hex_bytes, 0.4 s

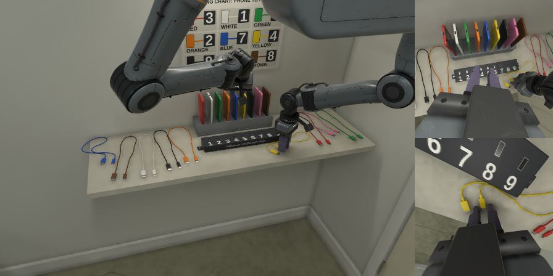R 309 717 1011, -1 100 0, 62 1 78, 20. L 111 499 1028, 5 79 62, 100 0 -8, 21. Base. Camera 1514, 1 56 83, 100 -1 0

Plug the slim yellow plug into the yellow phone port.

7FF806835800800800FFF800800800800800800C73800800800
